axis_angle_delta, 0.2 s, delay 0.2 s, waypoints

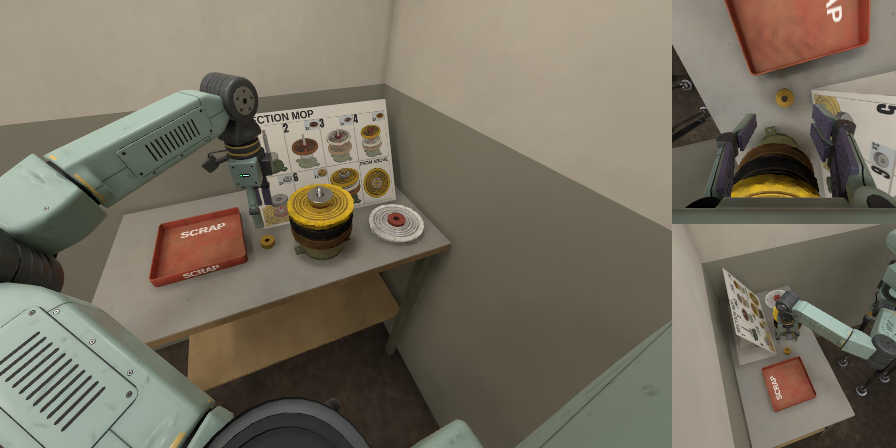R 712 -78 940, 0 0 -100, 94 -34 0, 70. Camera 230 -37 1315, 66 -32 -68, -44 -90 0

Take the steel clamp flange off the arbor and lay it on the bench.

position: -1.8 -3.6 9.2; rotation: 0.01 0.06 -1.00 3.1
